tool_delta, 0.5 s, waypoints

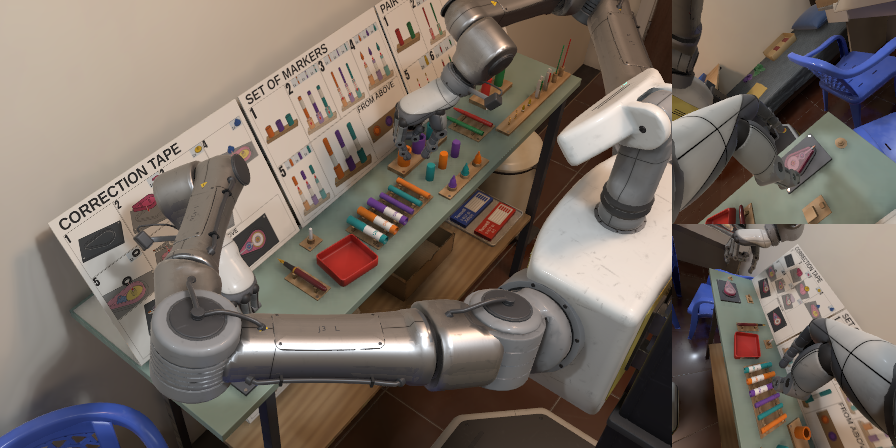R 147 908 1051, 0 100 0, -100 0 -10, 7, tips 16 33 134, 17 67 135, 7 47 80, -11 43 71. L -174 1000 738, 0 100 0, -66 0 75, 46, tips 12 -8 134, 16 -94 136, 7 -47 80, -11 -43 71. Base. Camera 1123, 0 72 69, 100 0 0

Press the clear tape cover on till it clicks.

done
